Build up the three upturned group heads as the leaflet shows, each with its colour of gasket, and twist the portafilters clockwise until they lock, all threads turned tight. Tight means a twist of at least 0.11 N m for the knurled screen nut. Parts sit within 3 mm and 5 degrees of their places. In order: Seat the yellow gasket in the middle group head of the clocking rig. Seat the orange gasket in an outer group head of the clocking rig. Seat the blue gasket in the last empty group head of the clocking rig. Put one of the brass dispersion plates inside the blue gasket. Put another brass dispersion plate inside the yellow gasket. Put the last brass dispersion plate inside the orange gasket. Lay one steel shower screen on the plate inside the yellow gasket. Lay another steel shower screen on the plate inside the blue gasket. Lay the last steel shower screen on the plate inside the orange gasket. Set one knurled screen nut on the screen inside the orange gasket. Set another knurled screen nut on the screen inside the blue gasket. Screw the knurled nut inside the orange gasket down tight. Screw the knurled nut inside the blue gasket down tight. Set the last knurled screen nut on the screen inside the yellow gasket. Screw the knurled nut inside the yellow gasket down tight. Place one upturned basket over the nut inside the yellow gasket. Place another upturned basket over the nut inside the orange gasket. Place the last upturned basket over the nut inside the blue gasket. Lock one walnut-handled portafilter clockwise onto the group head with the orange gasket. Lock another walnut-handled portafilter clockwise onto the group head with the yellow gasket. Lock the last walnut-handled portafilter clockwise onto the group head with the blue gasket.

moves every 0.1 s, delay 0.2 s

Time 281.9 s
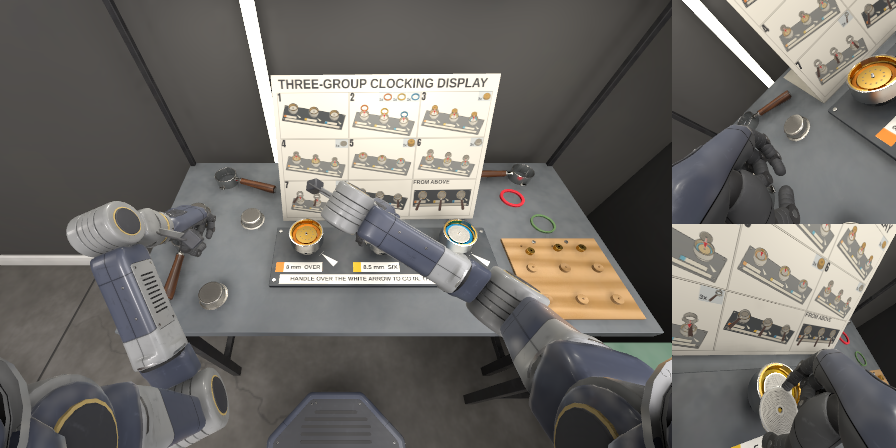C553 R514639348501600500564500577032t514514625i515578625m506544567r490541560l478540554e564610295 L426634336500600500481501402004t518467606i518439608m507457574r490460566l479461560e443631257 E500553

R451501509e458484515
R454502508
R460503507
R468504506
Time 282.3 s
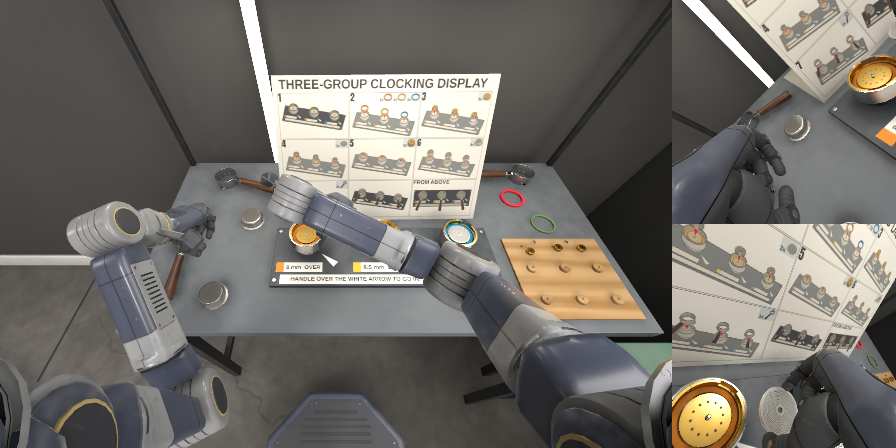C553 R492639352500600499564500576032t514514625i515578625m506544567r490541560l478540554e545603302 L426634336500600500481500402004t518467606i518439608m507457574r490460566l479461560e443631257 E500553

R477505504
R485505503
R493503501
R498501500
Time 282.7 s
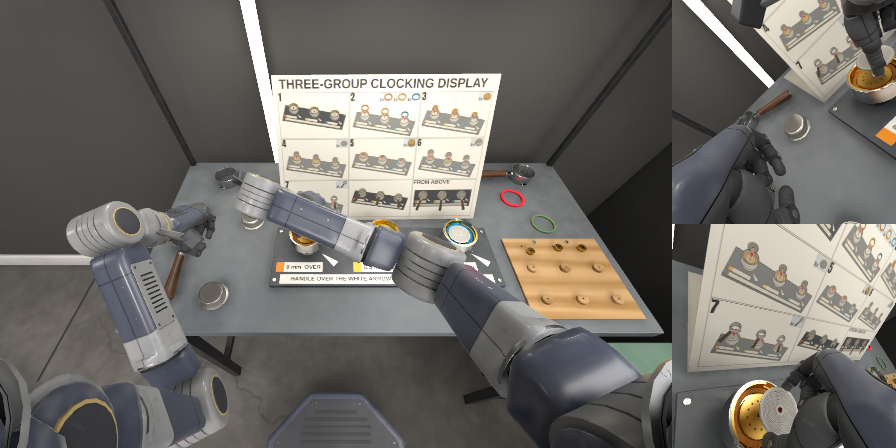C553 R480642355500600499564500576032t514514625i515578625m506544567r490541560l478540554e534599302 L426634336500600500481501402004t518467606i518439608m507457574r490460566l479461560e443631257 E500553

hold
hold
hold
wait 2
R503499499
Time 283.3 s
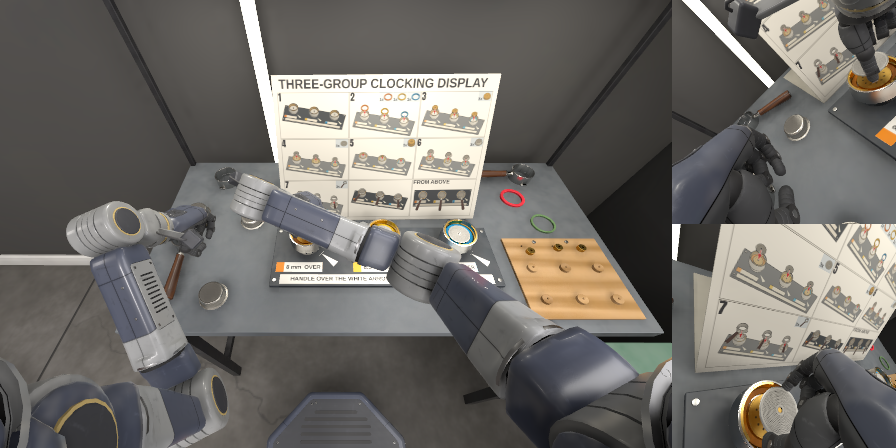C553 R479642355500600500564500577032t514514625i515578625m506544567r490541560l478540554e533599302 L426634336500600500481501402004t518467606i518439608m507457574r490460566l479461560e443631257 E500553

hold
hold
hold
R500503499
R499507499
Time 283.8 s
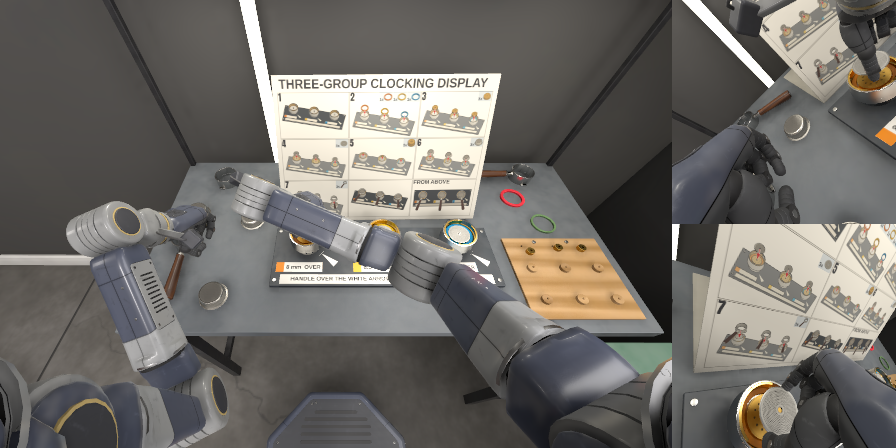C553 R480642355500600500564500577032t514514625i515578625m506544567r490541560l478540554e534599302 L426634336500600500481501402004t518467606i518439608m507457574r490460566l479461560e443631257 E500553

R500508499
R501508499
R501508498
R501506498
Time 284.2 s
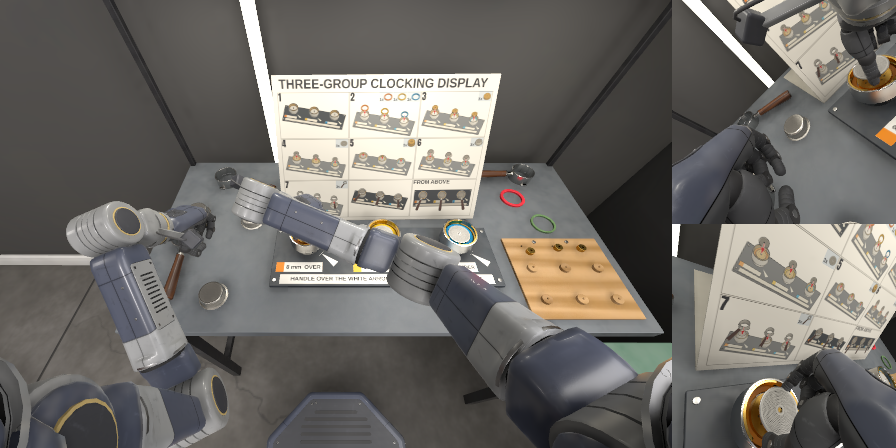C553 R480645355500600500564500577032t514514625i515578625m506544567r490541560l478540554e533600301 L426634336500600500481501402004t518467606i518439608m507457574r490460566l479461560e443631257 E500553

R501504499
R501503499
R500502499
hold
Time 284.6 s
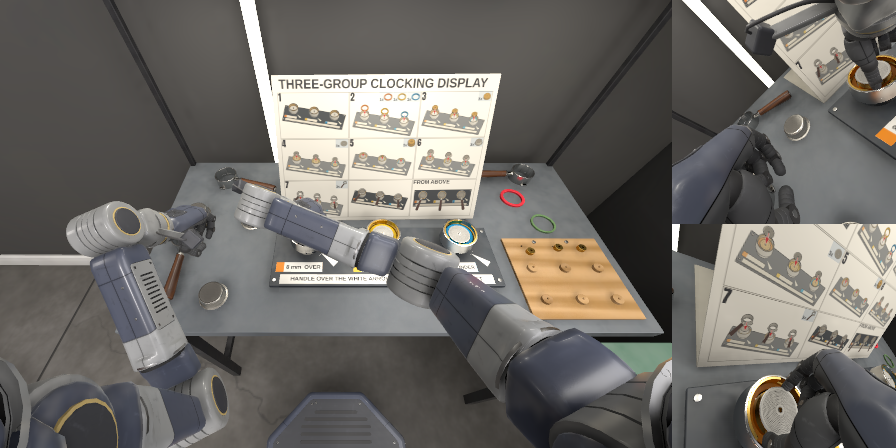C553 R480648355500600500564500577031t514515625i515578626m506544567r490541560l478540554e533601301 L426634336500600500481501402004t518467606i518439608m507457574r490460566l479461560e443631257 E500553

hold
Rt502504499i501494499
Rt502503500i501496500
Rt500501500i500499500
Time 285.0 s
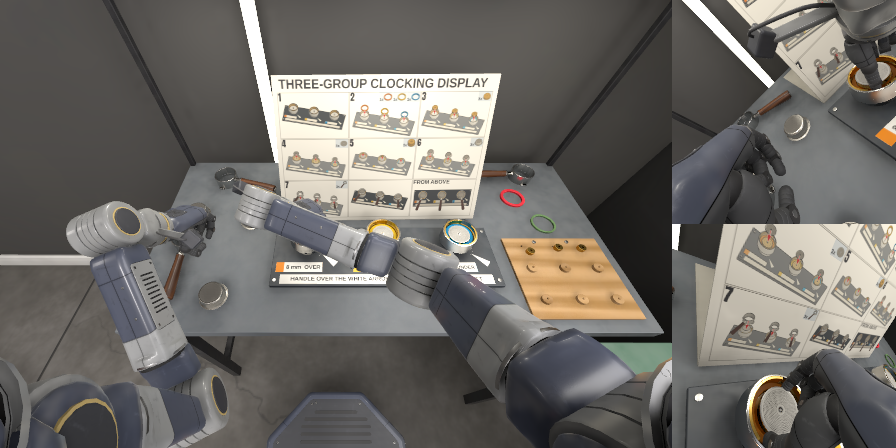C553 R479649355500600500564500577031t514515624i515578626m506544567r490541560l478540554e533601300 L426634336500600500481501402004t518467606i518439608m507457574r490460566l479461560e443631257 E500553

R501498498t499499500i499501500
Rt499497500i499502500
R501498499t499496500i500502500
R501497499
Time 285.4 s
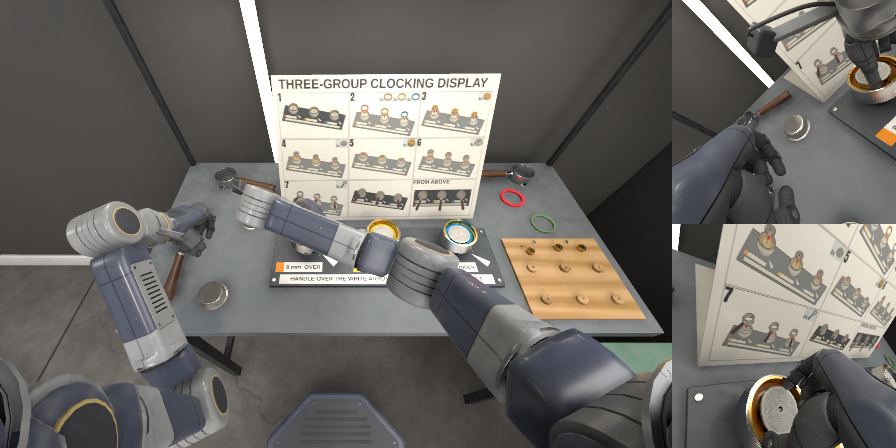C553 R480648355500600500564500577032t514515624i514581626m506544567r490541560l478540554e533601300 L426634336500600500481501402004t518467606i518439608m507457574r490460566l479461560e443631257 E500553

R500496499t500496500
R500491499t500495500i500502500
R501485498e501492506
R504476499i500501500m500500501r500500501l500500501
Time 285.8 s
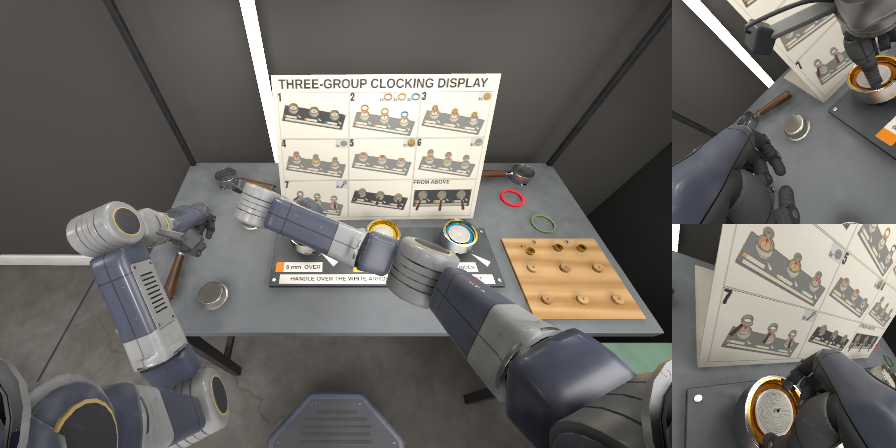C553 R479646355500600500564500577035t513512624i515582626m506544567r490541560l478540554e533600301 L426634336500600500481501402004t518467606i518439608m507457574r490460566l479461560e443631257 E500553

R509469499t501500500m500500504r500500502l500500502
R522468498t501501500i500499500m500500505
R534471498500500499500m500500505r500500502l500500502
R544480498t501501500r500500502
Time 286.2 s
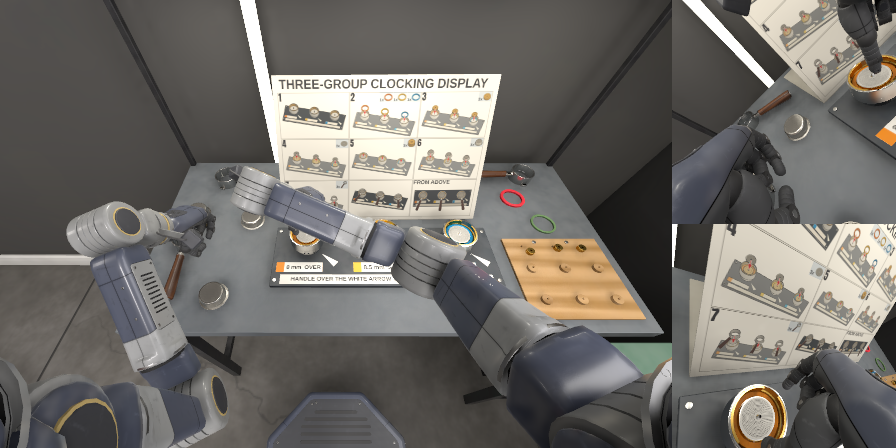C553 R484635355500600500564500577038t514510624i515583626m506543570r490541562l478540556e538598304 L426634336500600500481501402004t518467606i518439608m507457574r490460566l479461560e443631257 E500553

R549490497m500500502r500500502l500500502
R548497496r500500502e539511494
R543501497e536509492
R535504498r500500501l501500501e528509491
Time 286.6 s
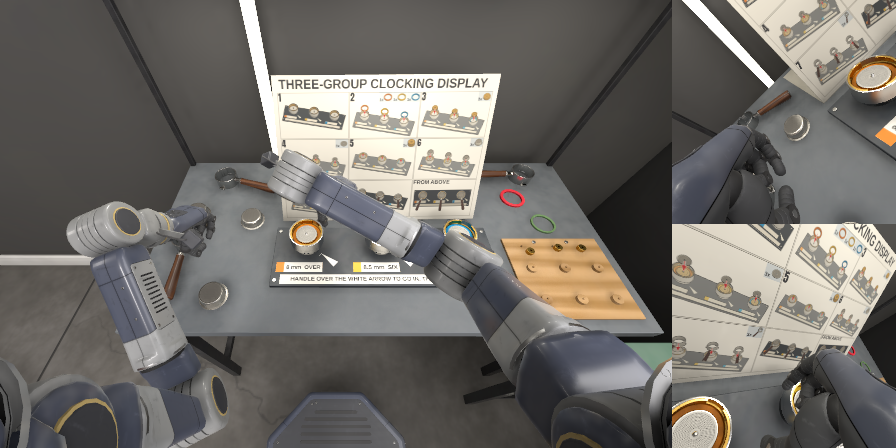C553 R504629354500600500564500577036t515511624i515582626m506543574r490541564l478540558e554602303 L426634336500600500481501402004t518467606i518439608m507457574r490460566l479461560e443631257 E500553

R527506498r500499501e521508491
R518507498
R510506498r500499501l500499501
R505504498
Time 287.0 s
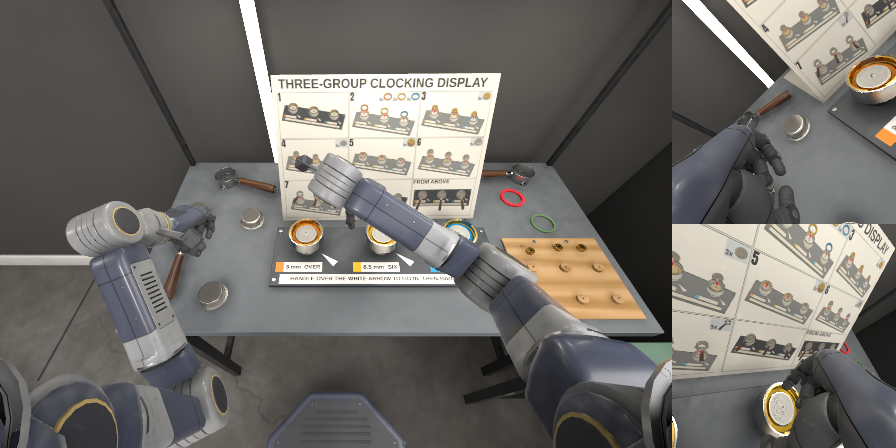C553 R516631354500600500564500577036t515511624i515582626m506543574r490541565l478540559e564605298 L426634336500600500481501402004t518467606i518439608m507457574r490460566l479461560e443631257 E500553

R502501499
Rl501500500
hold
hold
hold
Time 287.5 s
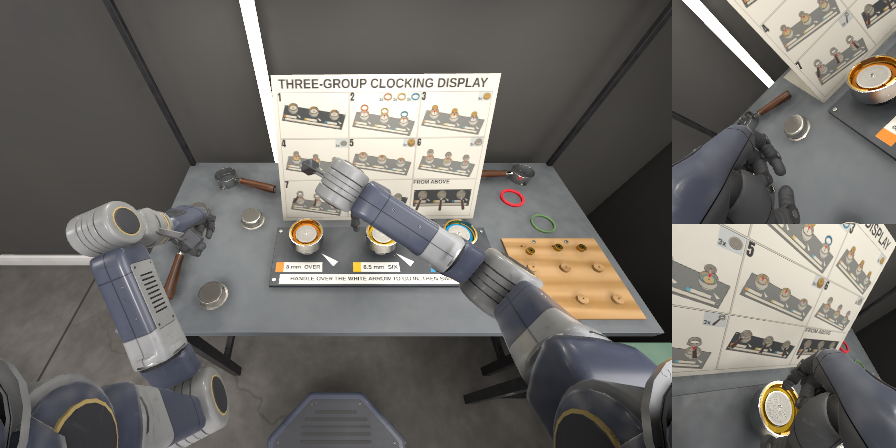C553 R517632353501600500564500577036t515511624i515582626m506543574r490540566l479539559e565606298 L426634336500600500481501402004t518467606i518439608m507457574r490460566l479461560e443631257 E500553

Ri501501500m500500501
Rt500495501i502507501m499501512
Rt500486501i505514501m499514535
Rt500480499i506520499m499537547
Rt500482498i506514499m501558538
Ri505510498m501545517
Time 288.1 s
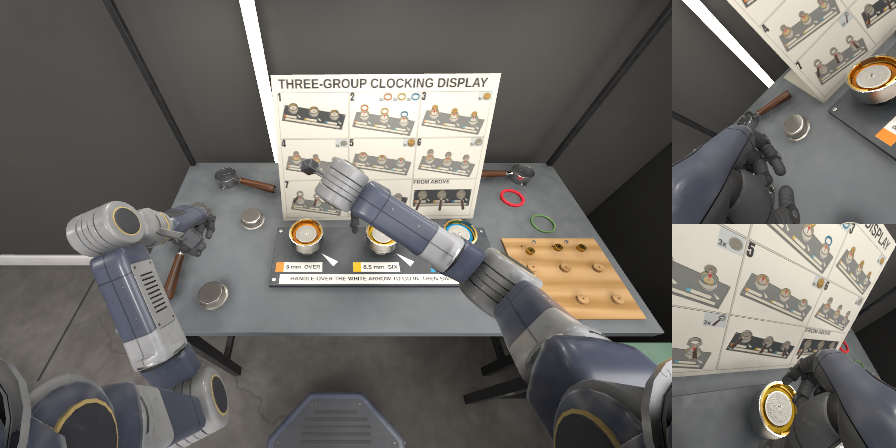C553 R517632353501600500564500577062t515499625i519596627m505555608r490540566l479539559e565606298 L426634336500600500481501402004t518467606i518439608m507457574r490460566l479461560e443631257 E500553

Rm501528502
Ri501503499m501512499
hold
Rm500503500
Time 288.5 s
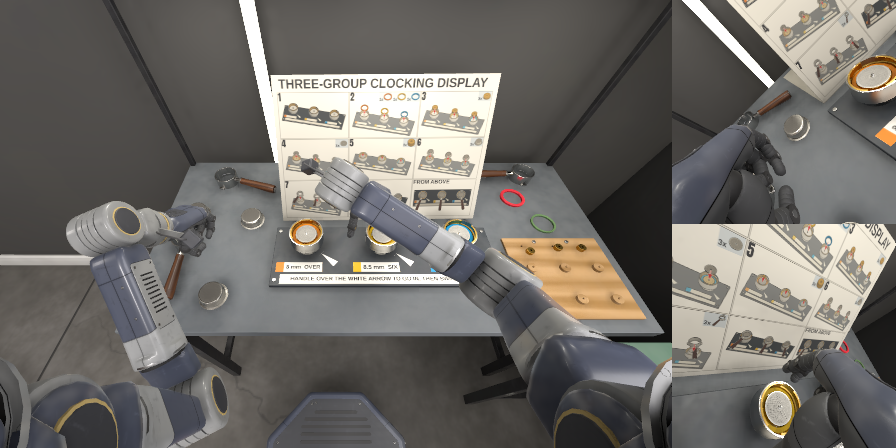C553 R517632353501600500564500577096t515488623i524606624m506603625r490540566l479539559e565606298 L426634336500600500481501402004t518467606i518439608m507457574r490460566l479461560e443631257 E500553

hold
R504500499t500513501i500492501m500491500
R511501499t500516501i500488501m500488500
R522502498500501500500t500515501i500487501m500488500
R532502497500502500500t500512500i500488500m500488500
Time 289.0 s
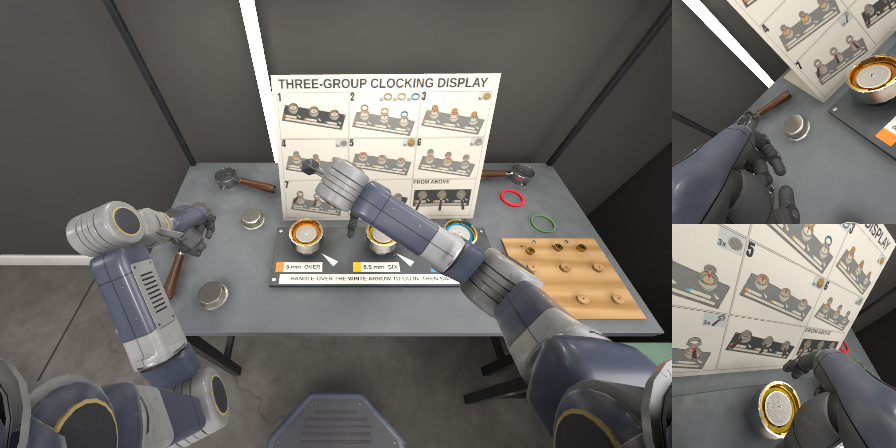C553 R518633353501600500564500577092t515495624i524601625m506602625r490540566l479539559e567607297 L426634336500600500481501402004t518467606i518439608m507457574r490460566l479461560e443631257 E500553

R541503497500502500500t500514500i500488500m500488500e527507482
R549504497500502500500t500514500i500489500m500488500e531507478
R553505496500502500500t500512500i500489500m500488500e531508474
R553505496500502500500t500510500i500488500m500488500e528507472
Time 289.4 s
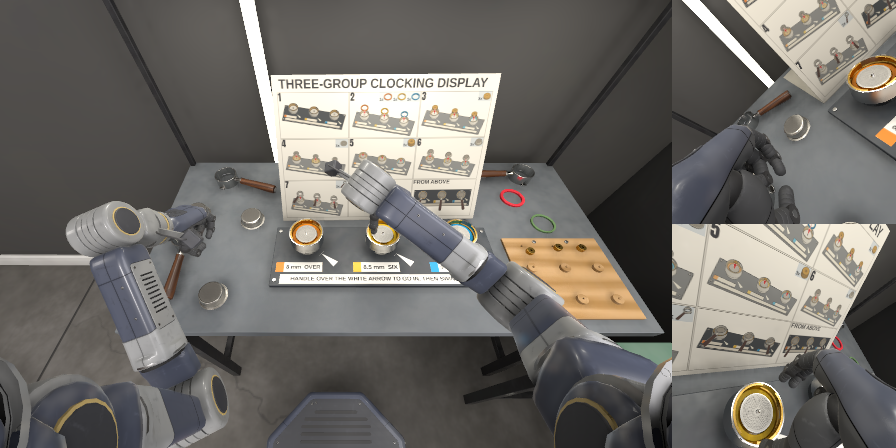C553 R533634353500600500566500575058t515512624i524585626m506586625r490540566l479539559e578610289 L426634336500600501481501402004t518467606i518439608m507457574r490460566l479461560e443631257 E500553

R553504497500503500500t500503500i500492500e524506471
R553504497500503500500t500503499i500498499m500498499r500500499l500500499e521505472
R553505497500502500500t500501500i500497500m500497500r501500500l500500501e520504472
R554505497500502500500t500501500i500498500m500499500r500501500l501500500e517503473
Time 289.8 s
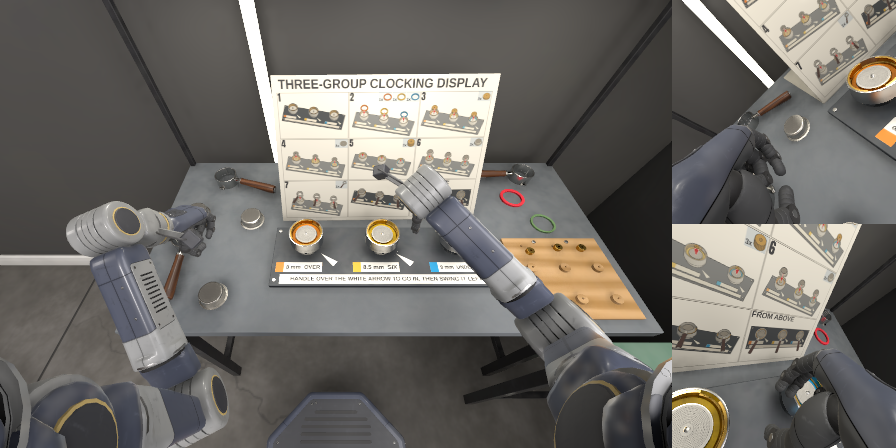C553 R557636352500600500569500572036t515522625i524573626m506573625r490540566l479539559e589613276 L426634336500600501481501402004t518467606i518439608m507457574r490460566l479461560e443631257 E500553

R554505497500503499500t500503500i500496500m500497500r500501498l500500498e515501475
R553504496500503499500t501500500i500499500m500499500r499500500l501500500e513500477
R552504496500502500500t500505499i500498499m500498499r500500499l500500499e512499479
R553504497500502500500t500499500i500499500m500498500r500499502l500500501e511498481
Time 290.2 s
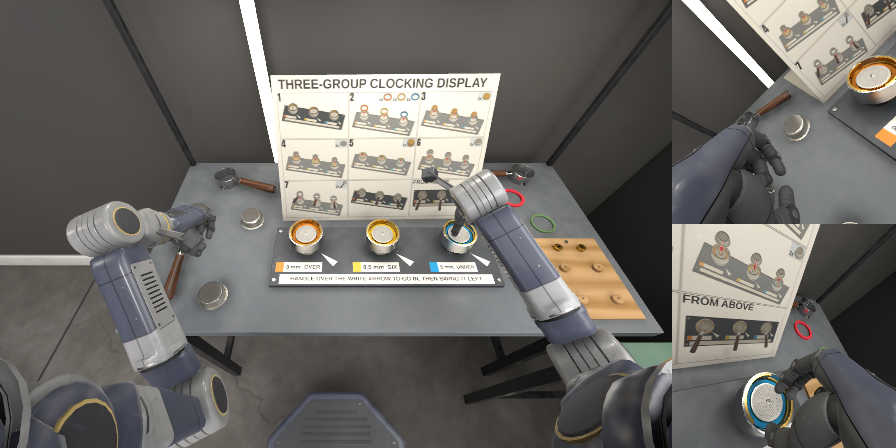C553 R581639351500600500572500570032t515524624i524570625m506571625r490541565l479539558e596614264 L426634336500600501481501402004t518467606i518439608m507457574r490460566l479461560e442631257 E500553

R553505497500503500500t500503500i500498500m500499500r501500500e510497484
R553506497501503500500t500503500m500499500r500500498l500500498e509496486
R551507497501502499500t500499500i500501500r500500501l500500501e509496489
R548508497500502499500i500501500e508495492
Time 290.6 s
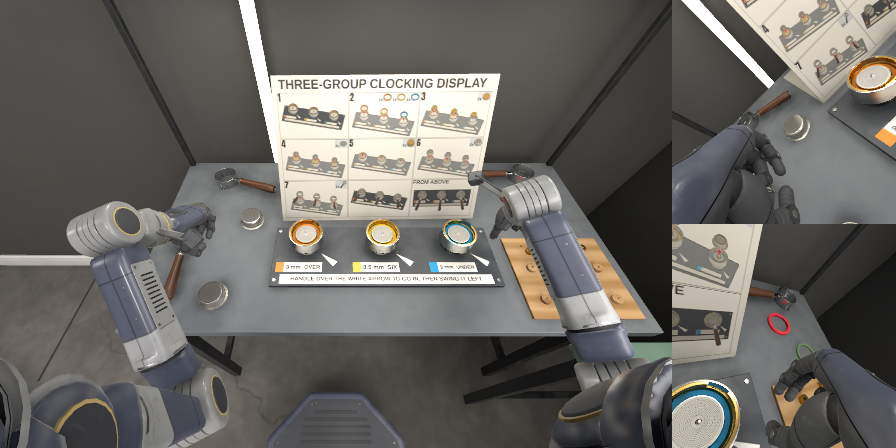C553 R604641350499600499574501567028t515526624i524569625m506570625r490540565l479539559e600613257 L426634336500600501481501402004t518467606i518439608m507457574r490460566l479461560e442631257 E500553

R541510497500502500500r500500502e506496495
R532511497501502500500e504497496
R522511497
R513511498500501499500
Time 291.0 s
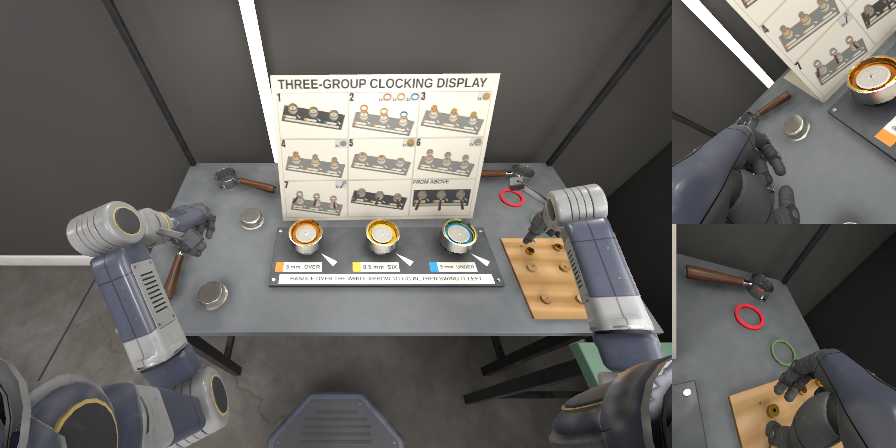C553 R624646349500600499576501565030t515525624i524569625m506569625r490540566l478539560e603611254 L426634336500600500481501402004t518467606i518439608m507457574r490460566l479461560e442631258 E500553

R505508499
hold
hold
R499499499
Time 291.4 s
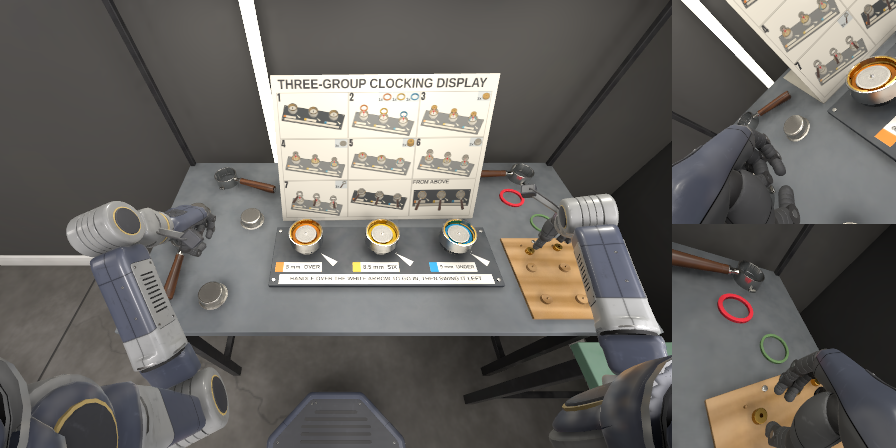C553 R630650348500600499577500564030t515525624i524569625m506569625r490540566l478539560e603611253 L426634336500600501481501402004t518467606i518439608m507457574r490460566l479461560e442631258 E500553

hold
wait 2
R498499499
hold
R498499499
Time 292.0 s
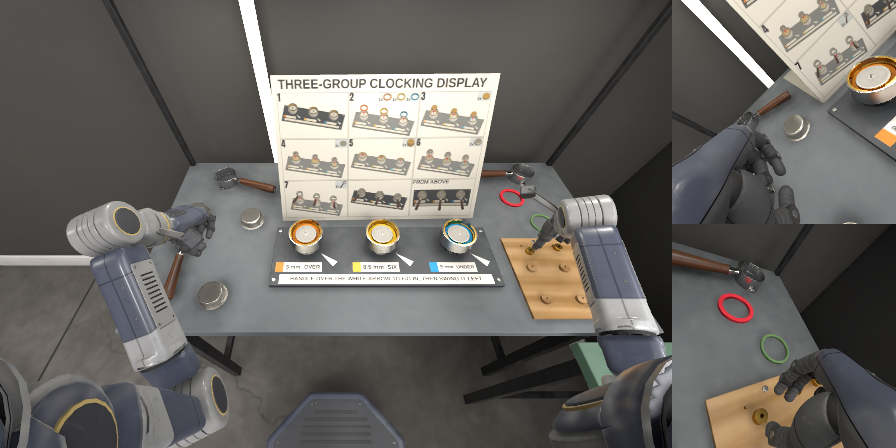C553 R629650348500600499577500564030t515525624i524569625m506569625r490540566l478539560e603611253 L426634336500600500481500402004t518467606i518439608m507457574r490460566l479461560e442631258 E500553

hold
hold
R499504500
R499509500
R500513499501500500500
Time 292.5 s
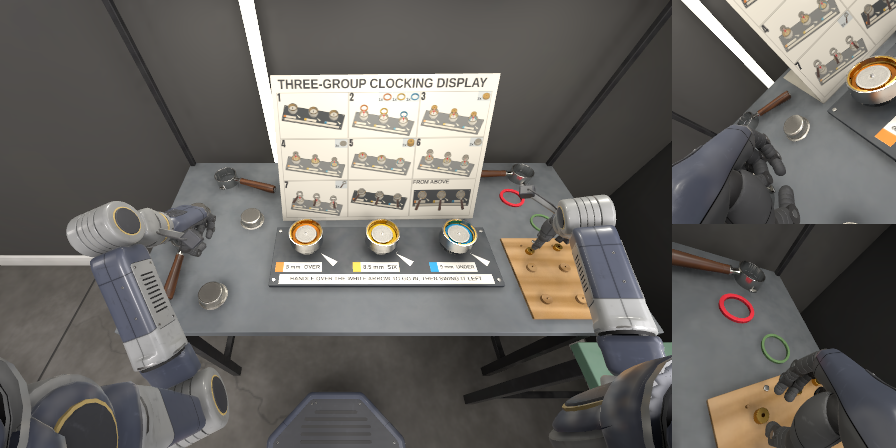C553 R629650348500600500577500564030t515525624i524569625m506569625r490540566l478539560e602612253 L426634336500600500481501402004t518467606i518439608m507457574r490460566l479461560e442631258 E500553

R500514499
R499513499
R499511499
R499508499
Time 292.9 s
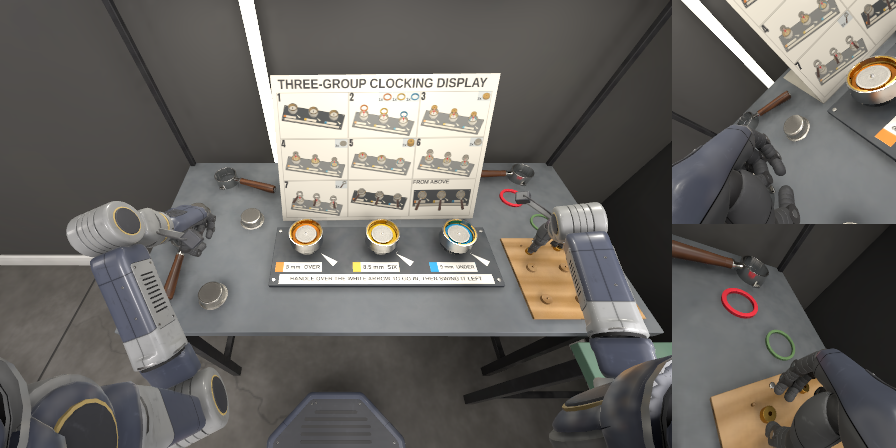C553 R629656349500600500577500564030t515525624i524569625m506569625r490540566l478539560e600614253 L426634336500600500481501402004t518467606i518439608m507457574r490460566l479461560e442631258 E500553

R499505499
hold
R500500499
Rt500503500i500497500m500497500
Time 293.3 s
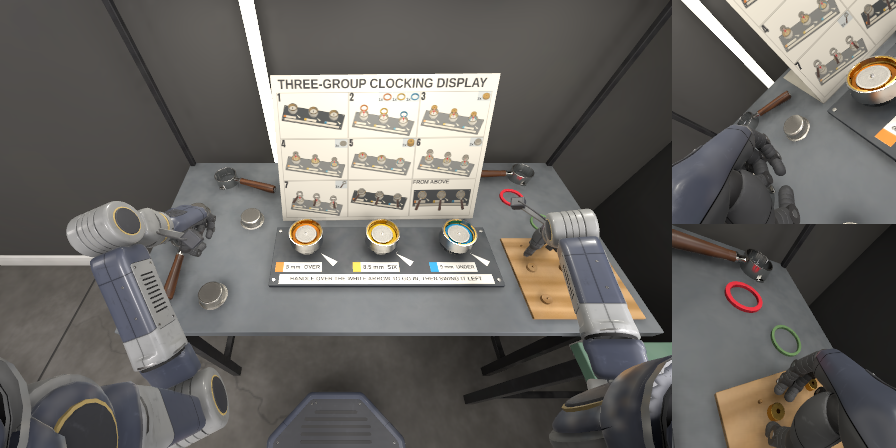C553 R629660349500600500577500564030t515525624i524569625m506569625r490540566l478539560e599614253 L426634336500600500481501402004t518467606i518439608m507457574r490460566l479461560e442631257 E500553

Rt500504500i500496500m500496500
R499499499i500496500
Rt500503500i500496500m500496500
Rt500503500i500496500m500496500
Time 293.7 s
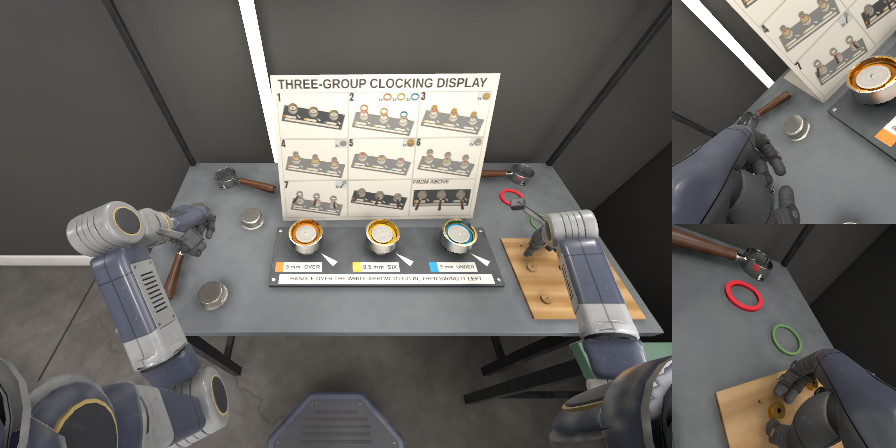C553 R629660349500600500577500564023t515528624i524566625m506566625r490540566l478539560e599614253 L426634336500600500481501402004t518467606i518439608m507457574r490460566l479461560e442631258 E500553

Rt500503500i500496500
Rt500503500i500496500m500496500
Rt500503500i500496500m500496500
Rt500504500i500495500
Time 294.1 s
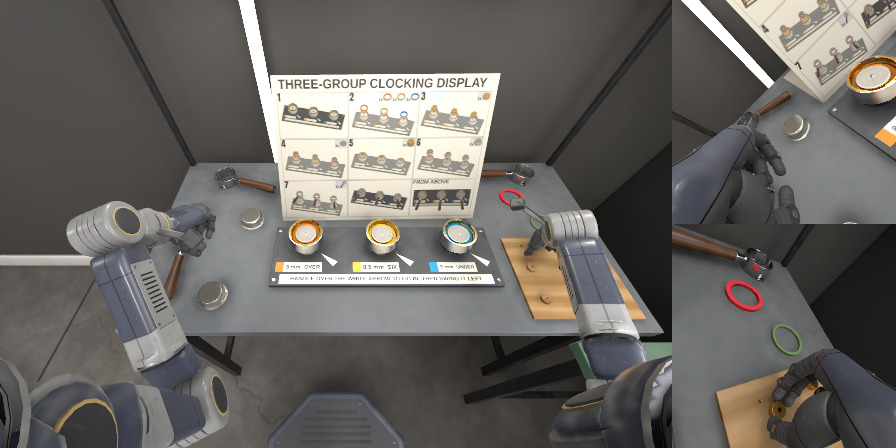C553 R629660349500600500577500564016t515531624i524561625m506562625r490540566l478539560e599614253 L426634336500600500481501402004t518467606i518439608m507457574r490460566l479461560e442631258 E500553

Rt500499500i500495500m500501500
Rt500503499i500499499m500499499
Rt501510497i499497498m500496498r500500498l501500498
Rt501514496i499497498m500494498r500500497l501500497
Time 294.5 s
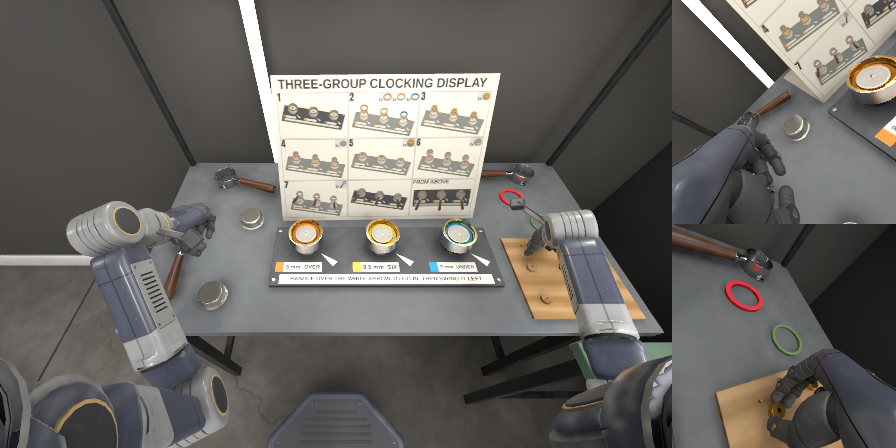C553 R629660349500600500577500564014t515530624i524557626m506561625r490540566l478539560e599614253 L426634336500600500481501402004t518467606i518439608m507457574r490460566l479461560e442631258 E500553

Rt501510497m500495499
Rt501511497i499495499m500494498r500500497l501500497
Rr500500497
Rl500500498
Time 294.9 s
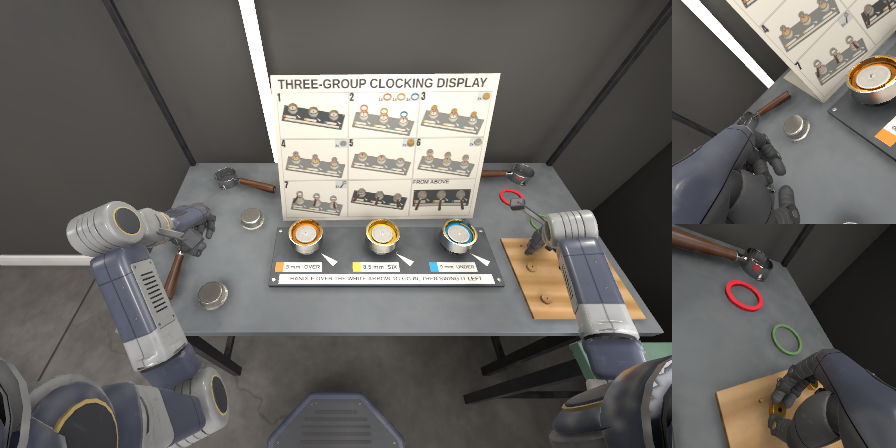C553 R629660349500600500577500564012t516533624i524558625m507561625r490540563l479539557e599614253 L426634336500600500481501402004t518467606i518439608m507457574r490460566l479461560e442631258 E500553

Ri499495498r500500497l500500498
hold
Rr500500497l500501498
R500497499
